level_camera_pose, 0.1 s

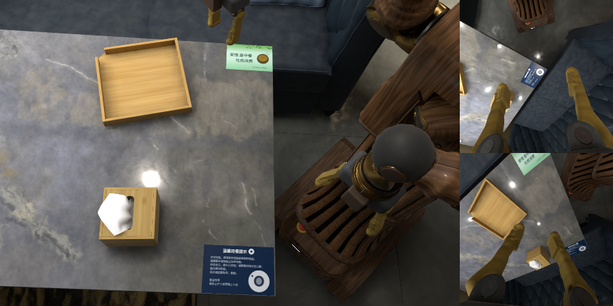R 28 690 585, -1 100 -1, 66 -1 -76, 44. L 240 667 204, 0 100 0, 69 0 -73, 100. Camera 1024, 5 92 40, 100 -6 0
R507673396499600499566499424044 L560667301500600500569500427100

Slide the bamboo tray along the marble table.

R495684393488599492554500416044
